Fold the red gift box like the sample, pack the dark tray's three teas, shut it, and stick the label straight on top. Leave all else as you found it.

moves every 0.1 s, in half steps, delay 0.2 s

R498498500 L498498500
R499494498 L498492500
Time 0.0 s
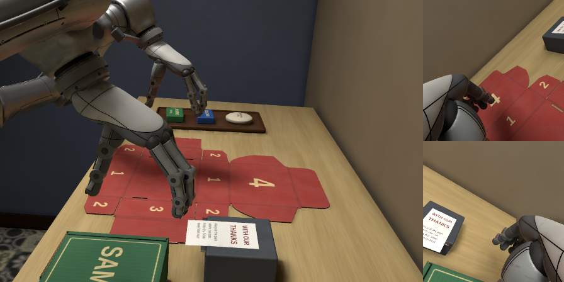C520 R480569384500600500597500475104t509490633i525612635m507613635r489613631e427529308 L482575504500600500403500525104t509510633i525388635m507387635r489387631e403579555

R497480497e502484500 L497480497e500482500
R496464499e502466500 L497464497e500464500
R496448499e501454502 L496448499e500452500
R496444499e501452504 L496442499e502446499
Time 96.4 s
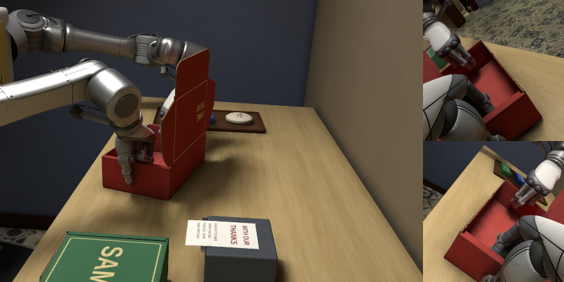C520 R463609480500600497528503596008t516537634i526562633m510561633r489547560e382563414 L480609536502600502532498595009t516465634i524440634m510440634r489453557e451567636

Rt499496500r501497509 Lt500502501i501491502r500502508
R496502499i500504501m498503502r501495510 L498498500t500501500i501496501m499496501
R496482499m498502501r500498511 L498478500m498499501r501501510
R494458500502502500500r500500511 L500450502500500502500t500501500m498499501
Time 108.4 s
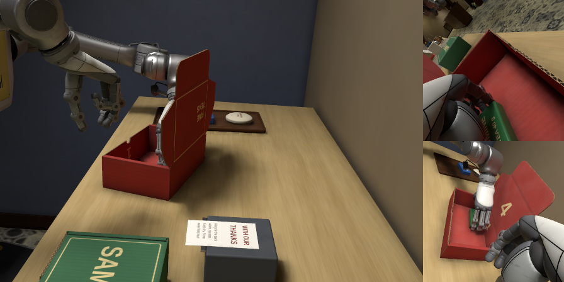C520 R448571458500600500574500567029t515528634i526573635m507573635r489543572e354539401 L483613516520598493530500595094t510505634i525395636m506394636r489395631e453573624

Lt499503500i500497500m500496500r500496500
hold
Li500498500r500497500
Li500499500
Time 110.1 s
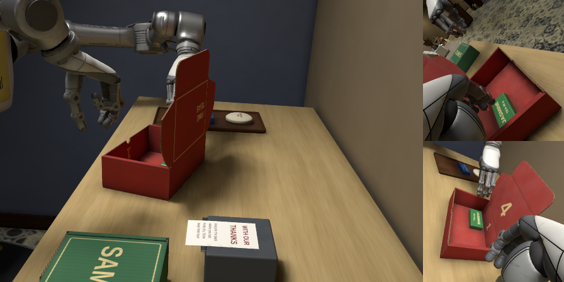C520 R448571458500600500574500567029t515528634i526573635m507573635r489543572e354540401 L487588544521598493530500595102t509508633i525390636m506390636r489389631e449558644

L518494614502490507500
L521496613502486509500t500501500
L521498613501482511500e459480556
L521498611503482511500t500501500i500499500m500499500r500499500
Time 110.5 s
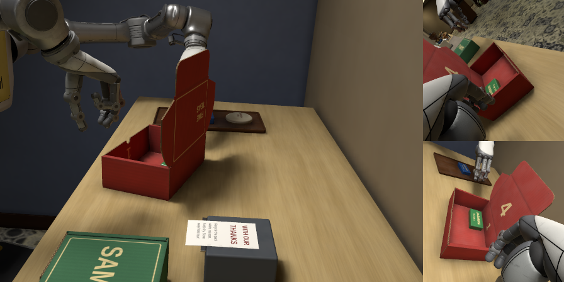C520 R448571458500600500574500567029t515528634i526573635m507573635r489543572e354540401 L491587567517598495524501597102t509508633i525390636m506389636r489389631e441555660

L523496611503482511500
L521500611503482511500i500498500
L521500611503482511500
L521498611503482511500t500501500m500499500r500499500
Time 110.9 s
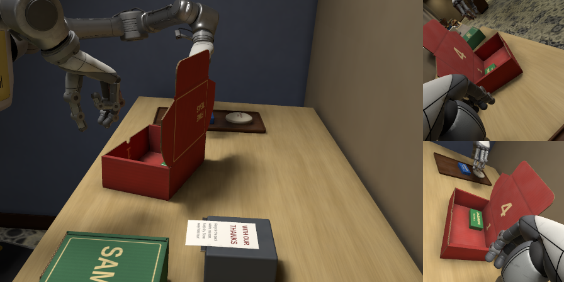C520 R448571458500600500574500567029t515528634i526573635m507573635r489543572e354539401 L495587590510600498511501599104t509509633i525389635m506389636r489388631e432551671

L521498611503480511500
L517496587502484509500e482486514
L507498545
Lm500499499
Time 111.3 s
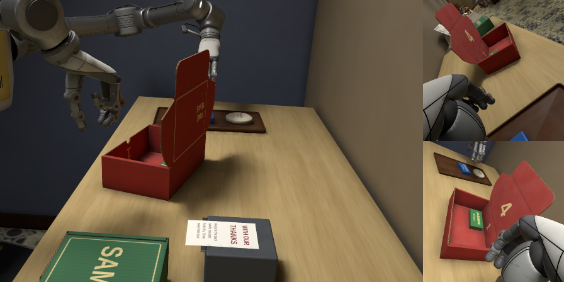C520 R448571458500600500574500567029t515528634i526573635m507573635r489543572e354539401 L499587614502600500497501600104t509510633i525389635m506388636r489387631e425549677

hold
hold
hold
L496498499
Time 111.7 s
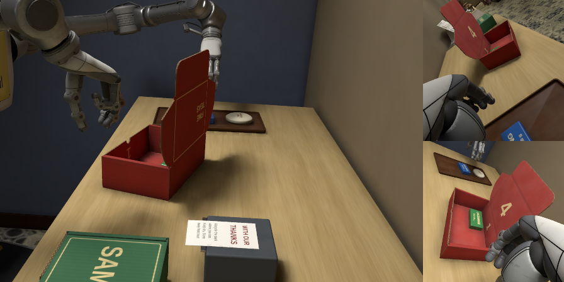C520 R448571458500600500574500567029t515528634i526573635m507573635r489543572e354539401 L500587617501600500496500600104t509510633i525389635m506387635r489387631e424547678

L495498497
hold
hold
hold
L496536499500496500500
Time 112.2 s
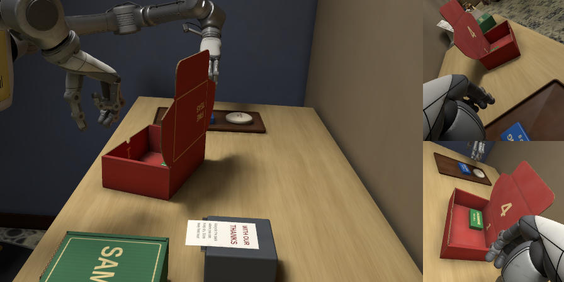C520 R448571458500600500574500567029t515528634i526573635m507573635r489543572e354539401 L500587616501600500496500600104t509510633i525389635m506387635r489387631e424547678

L494572499500494500500
L494586500500494500500
L494574499500494500500
L496556499
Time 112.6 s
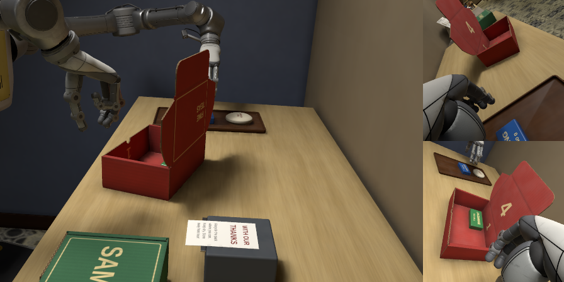C520 R448571458500600500574500567029t515528634i526573635m507573635r489543572e354539401 L499594616500600500493500600104t509510633i525389635m506387635r489387631e423550679

L496542499
L498534500
L498530500
L498518500
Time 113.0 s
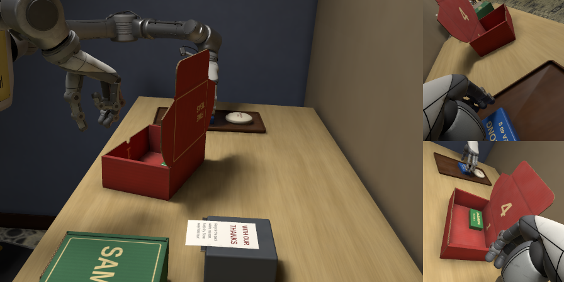C520 R448571458500600500574500567029t515528634i526573635m507573635r489543572e354539401 L499607616500600500491500600104t509510633i525389635m506387635r489387631e422555680

L498506500
hold
Lt501496501i499500500m500503500r500502500
Lt501493501i500503500m500506500r500505500
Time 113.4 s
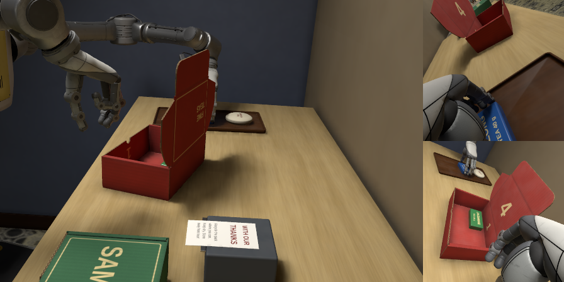C520 R448571458500600500574500567029t515528634i526573635m507573635r489543572e354539401 L499612616500600500491500600104t509510633i525389635m506387635r489387631e422557680

Lt502490500i500507500m500509500r500508500
Lt501496500i500509500r500510500
Lt500502500i500499500m500506501r500505500
Lt500495501i500499500m500501500r499500500
Lt501487502i500502501r499500500
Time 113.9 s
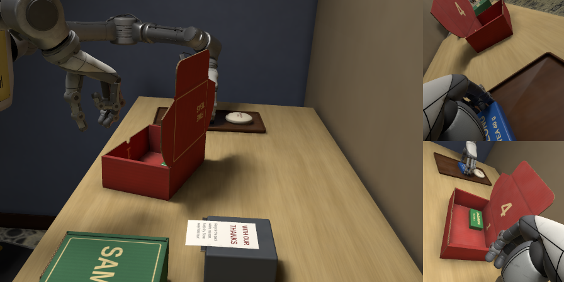C520 R448571458500600500574500567029t515528634i526573635m507573635r489543572e354539401 L499612616500600500491500600092t510504633i525395635m506395635r489395631e422557680

Lt501483502i500506501m500501500
Lt500487501m500504500r501502500
Lt500488501i500507501
Lt500489501
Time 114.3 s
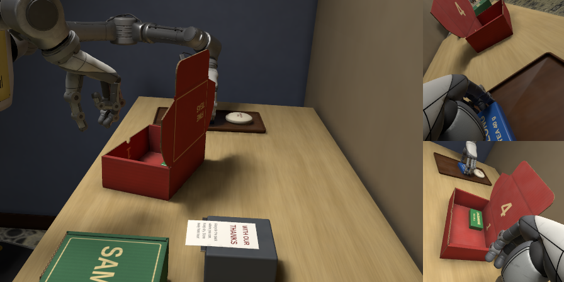C520 R448571458500600500574500567029t515528634i526573635m507573635r489543572e354539401 L499612616500600500491500600091t510501634i525394636m506394635r489394631e422557680

Lt500488501i499506501r500503501
Lt500488501
L497492497t500488501
L494470490t500488501r500502500e505484497
L491444479t500488501
L485422461t500488501
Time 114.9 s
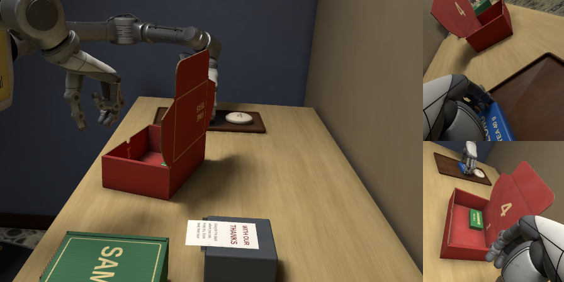C520 R448571458500600500574500567029t515528634i526573635m507573635r489543572e354539401 L499612616500600500491500600091t510502634i525395636m506395635r489395631e422557680

L481412444500502500500t500488501
L477418430500506500500t500488501
L475432421500510500500t500488501
L471454412500516500500t500488501
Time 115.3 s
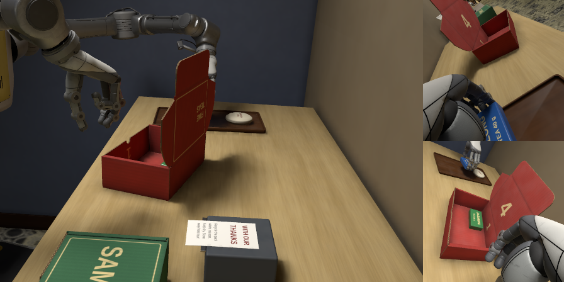C520 R448571458500600500574500567029t515528634i526573635m507573635r489543572e354539401 L497598609500600500491500600091t510502634i525395636m506395635r489395631e423551679

L469470403498522500500t500488501e546508456
L467484397498526500500t499488501e551510447
L465490394500528500500t499488501
L462498391500528500500t499488501
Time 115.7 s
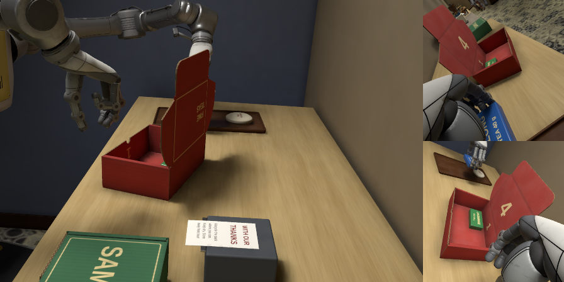C520 R448571458500600500574500567029t515528634i526573635m507573635r489543572e354539401 L491588591501600500502500600091t510502634i525395636m506395635r489395631e430550672

L464494392498524500500t499488501
L462498391498520501500t499488501
L461500393498516500500t499488501e543512428
L461502393500510500500t499488501
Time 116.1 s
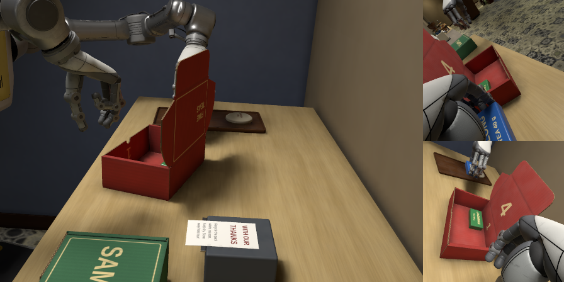C520 R448571458500600500574500567029t515528634i526573635m507573635r489543572e354539401 L484587568501600500521499598091t510502634i525395636m506395635r489395631e441553660

L459502393500506500500t499488501
L459504395t499488501
L459506395t499488501
L459506395t499488501
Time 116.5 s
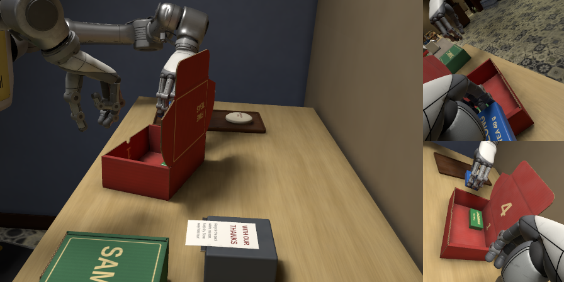C520 R448571458500600500574500567029t515528634i526573635m507573635r489543572e354539401 L477587545500600501530499596091t510502634i525395636m506395635r489395631e449555644

L461506403t499488501e521504425
L474502440t499488501
L489500479t499488501
Lt499488501
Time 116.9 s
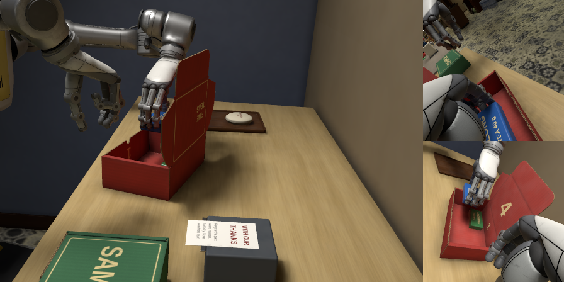C520 R448571458500600500574500567029t515528634i526573635m507573635r489543572e354539401 L469589523500600501530499595091t510502634i525395636m506395635r489395631e455557628

Lt499488501
L499498504498500500500t499488501
L500498502t499488501
L500514502t498488501
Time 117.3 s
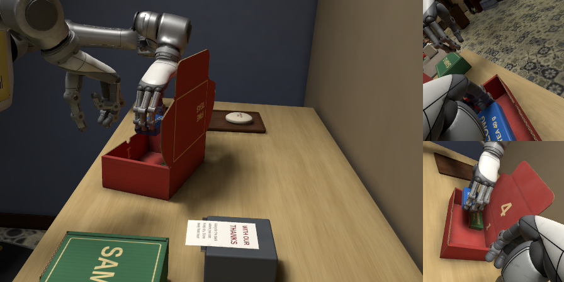C520 R448571458500600500574500567029t515528634i526573635m507573635r489543572e354539401 L467589521500600500530499595091t510502634i525395636m506395635r489395631e455557626

L500542502t498488501
L500566502t498488501
L500574502t498488501
L500568502t498488501
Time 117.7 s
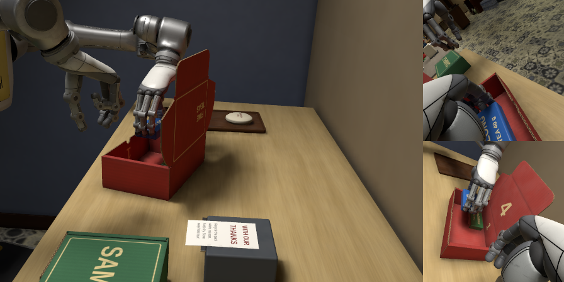C520 R448571458500600500574500567029t515528634i526573635m507573635r489543572e354539401 L467593520500600500530500595091t510502634i525395636m506395635r489395631e455559626

L498556501t498488501i500505501
L498542501t498488501
L500530502t498488501
L497520503t499494500i500503500m500502500r500501500
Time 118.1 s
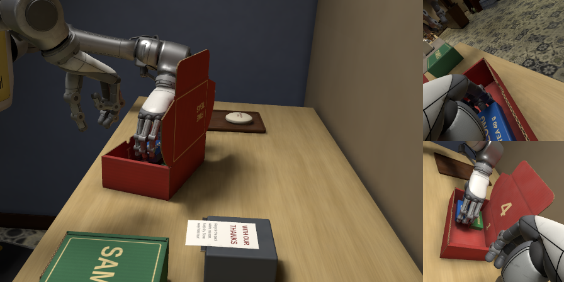C520 R448571458500600500574500567029t515528634i526573635m507573635r489543572e354539401 L468608520500600500530500595091t510502634i525395636m506395635r489395631e454568627

L498508501t500501500i499500500m500501500r500501500
Li500499500m500499500r500499500
hold
Lt500500501i500499500m500498500r500498500
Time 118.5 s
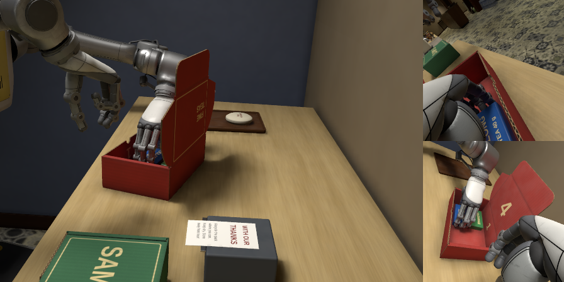C520 R448571458500600500574500567029t515528634i526573635m507573635r489543572e354539401 L468612520500600500530500595092t510503634i525394635m506394635r489394631e453571627

Lt500501500i500498500m500498500r500498500
Lt500503500i500497500m500496500r500496500
Lr500496500
Lt500502500r500498500
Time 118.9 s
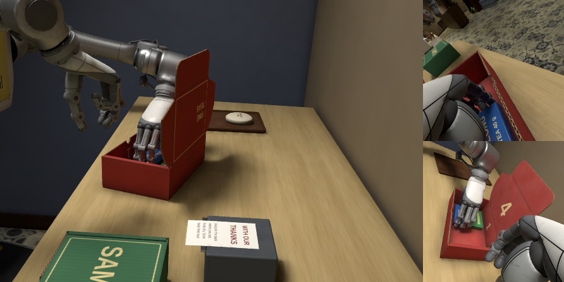C520 R448571458500600500574500567029t515528634i526573635m507573635r489543572e354539401 L468612520500600500530500595098t509505634i525391635m506391635r489391631e453571627

Lt500501500
L500486502
L500464502
L499436504
L499410504
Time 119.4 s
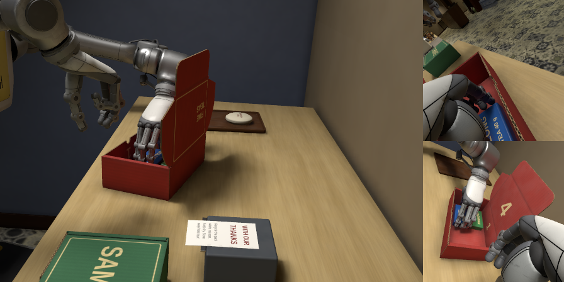C520 R448571458500600500574500567029t515528634i526573635m507573635r489543572e354539401 L468611520500600500530500595102t509508634i525390636m506389635r489389631e453570627

L508406517e505446503
L521424538e498454522
L537452565e492472541
L548474587e487484550
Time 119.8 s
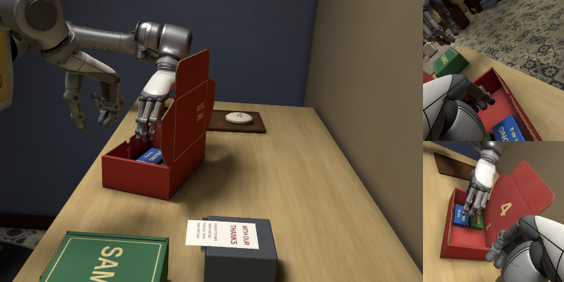C520 R448571458500600501574500567029t515528634i526573635m507573635r489543572e354539401 L469594522501600500530500595102t509508634i525390636m506389635r489389631e454561627

L558486597
L559488600
L557492599500498500500
L557492599500496500500
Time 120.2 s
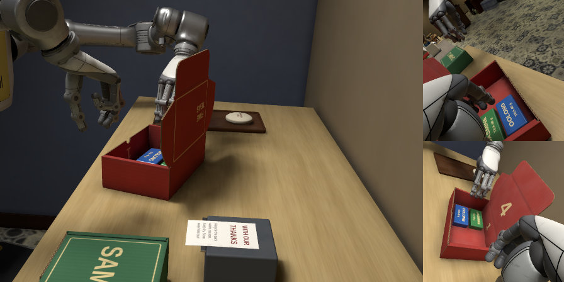C520 R448571458500600500574500567029t515528634i526573635m507573635r489543572e354539401 L480589540501600499530500595102t509508634i525390636m506389635r489389631e452557638

L557496599500492500500t500501500i500499500
L560498598500490500500e482488537
L560498598499488498500r500499500
L560498598499486498500
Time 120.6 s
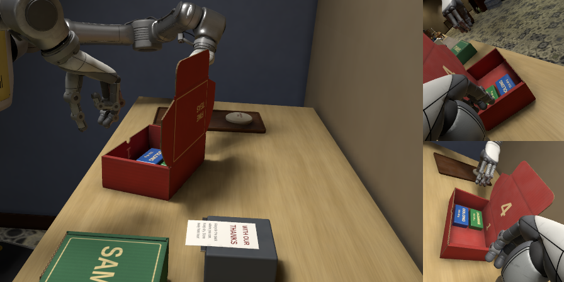C520 R448571458500600500574500567029t515528634i526573635m507573635r489543572e354539401 L492587561501600498526501596103t509508634i525389635m506389635r489389631e447556649

L558500597499486498500t500501500
L560502596499484498500
L560502598497484497500i500499500m500499501r500499500
L560502596497484497500e493494511
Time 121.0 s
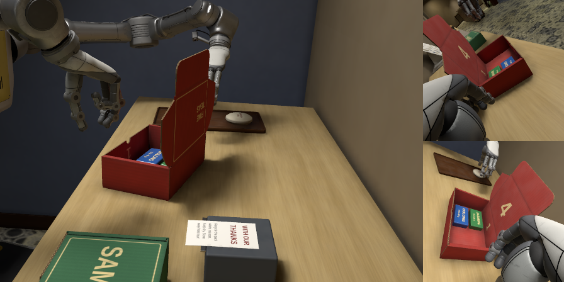C520 R448571458500600500574500567029t515528634i526573635m507573635r489543572e354540401 L504588581502600497517503599104t509509633i525389635m506389635r489388631e443554656

L560502598499484498500m500499500
L558502595499484498500t500501500
L558502595499484498500r500499500
L558500595499484498500i500498499
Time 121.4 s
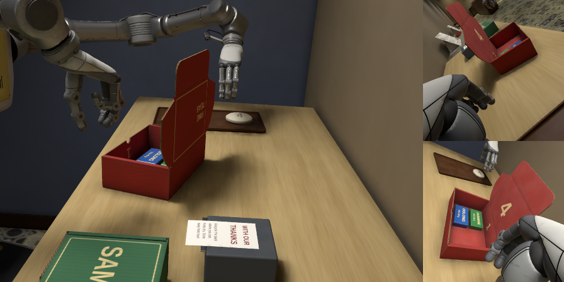C520 R448571458500600500574500567029t515528634i526573635m507573635r489543572e354539401 L517588601503600494505506600104t509509633i525390636m506388635r489387631e441553660

L545500573499488498500
L522500536
L504498507
hold
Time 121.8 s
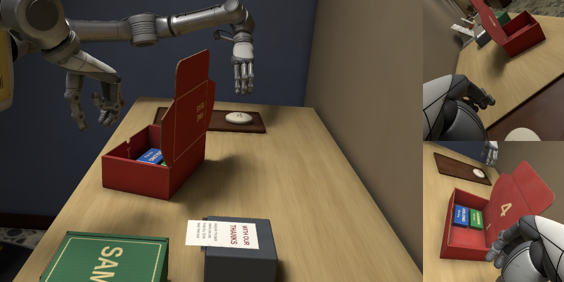C520 R448571458500600500574500567029t515528634i526573635m507573635r489543572e354539401 L528589618505600492496508600104t509510633i525392636m506388635r489387631e443553657

hold
hold
L496536493
L494572490e498532501
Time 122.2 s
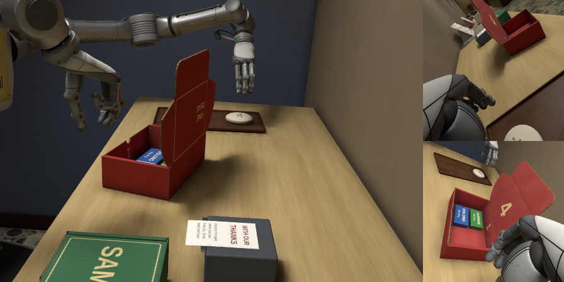C520 R448571458500600500574500567029t515528634i526573635m507573635r489543572e354539401 L528589619505600493496508600104t509510633i525392636m506388635r489387631e443553656

L492586490
L494574492
L495558495
L497542497
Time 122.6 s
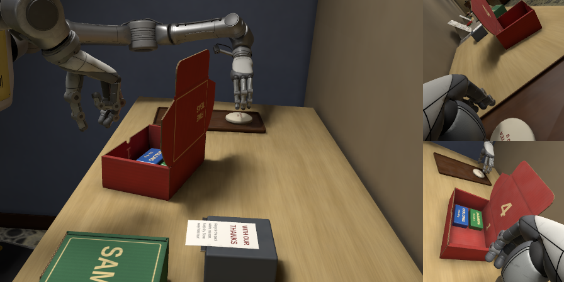C520 R448571458500600500574500567029t515528634i526573635m507573635r489543572e354539401 L528603617505600493496507600104t509510633i525392636m506388635r489386631e442558657

L496534499
L496530499
L498518500
L498506500
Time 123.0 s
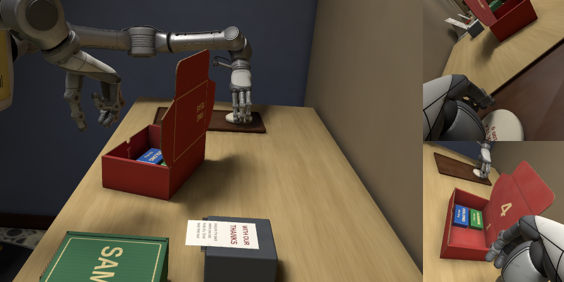C520 R448571458500600500574500567029t515528634i526573635m507573635r489543572e354539401 L528612616505600493496507600104t509510633i525392636m506388635r489387631e442563657

hold
Lt501496501i500497499m500502500r500502500
Lt501493501i500500499m500506500r500506500
Lt502489501i500504499m500509500r500509500
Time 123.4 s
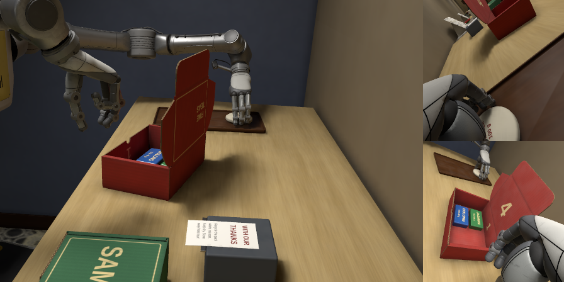C520 R448571458500600500574500567029t515528634i526573635m507573635r489543572e354539401 L528614616505600493496507600104t509510633i525392636m506388635r489387631e442564657

Lt502487501i500506499m500510500r500510500
Lt502487500m500505500r500510500
Lt501494500m500505500r500505500
Lt500499500i500503499m500499500r500504500
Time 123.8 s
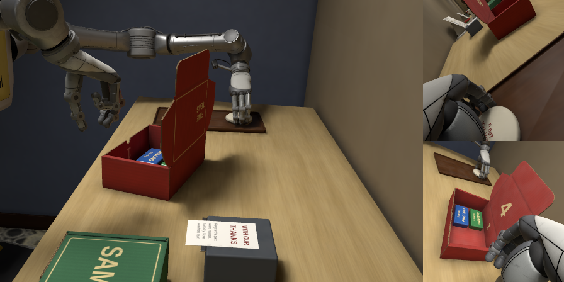C520 R448571458500600500574500567029t515528634i526573635m507573635r489543572e354539401 L528614617506600494496507600088t510502633i524399636m506398635r489398631e442564657

Li500504500
Lt500496501i501500500m500501500r500502500
Lt501490501i500501501m500502500
Lt501485501i500504501m500504500
Lt501484501i499506501r500502500
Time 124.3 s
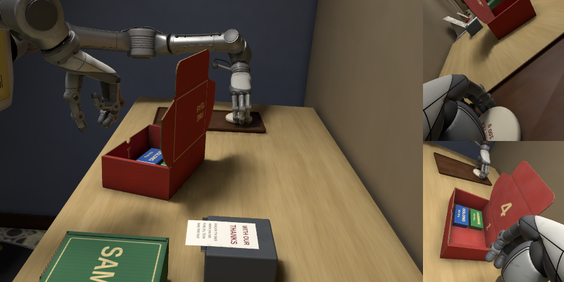C520 R448571458500600500574500567029t515528634i526573635m507573635r489543572e354539401 L528614616505600494496507600086t510501633i525401635m506398635r489403631e442564657

Lt501485501
Lt501485501
Lt501485501i500505500
Lt501485501
Lt501485501
L497498497t501485500
L492478490t501485500
L485452480t500486500m500504500r500502500
L472428466t500487501i499506501m500505500e493470519
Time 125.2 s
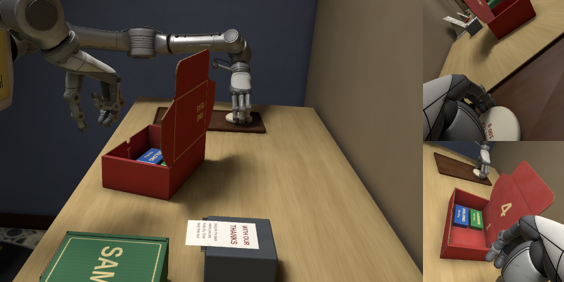C520 R448571458500600500574500567029t515528634i526573635m507573635r489543572e354539401 L528614617505600494496506600083t510499634i525401636m506398635r489403631e442564657

L462416453t500487501e488466522
L457420442500498500500t500487501e489466520
L453430434t500487500
L450446429498496501500t500487500
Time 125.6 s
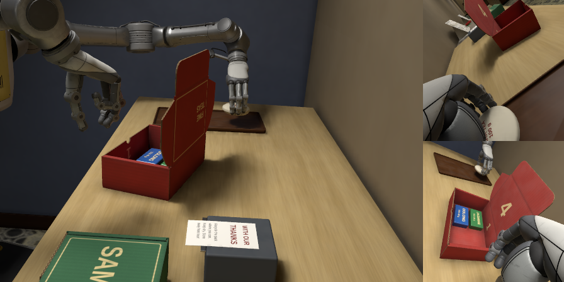C520 R448571458500600500574500567029t515528634i526573635m507573635r489543572e354539401 L523602610506600493496507600083t511498634i525400636m506398635r489403631e439559661

L447460426498492501500t500487500
L440476421498490500500t500487501r500503500
L437486414498490500500t500487501
L436492411498488500500t500487501
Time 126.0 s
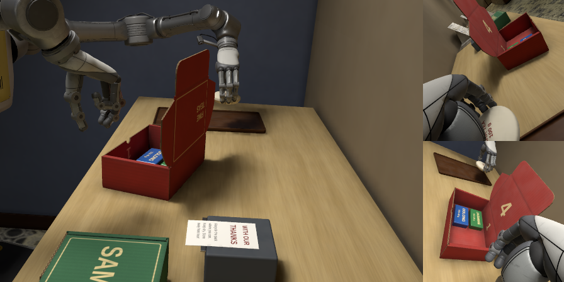C520 R448571458500600500574500567029t515528634i526573635m507573635r489543572e354540401 L513590596505600494492507599083t511498633i525400636m506398635r489403631e436554665

L436494411498488501500t500487500
L438494412498488501500t500487500e509496488
L440496412500488500500t499487500
L442496411500486500500t499487501
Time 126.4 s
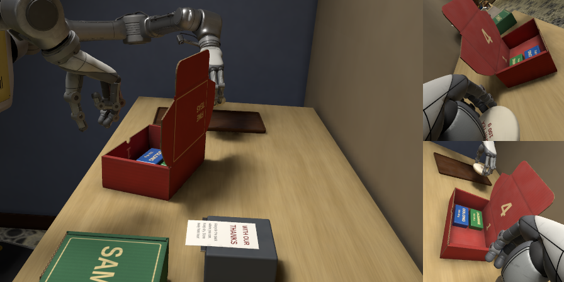C520 R448571458500600500574500567029t515528634i526573635m507573635r489543572e354540401 L501588577506600494484507598083t511498634i525400636m506398635r488403631e435554667

L443498407498484500500t499487501
L450498405498484500500t499487501
L455498402498482500500t499487500
L459500401498480500500t499487500
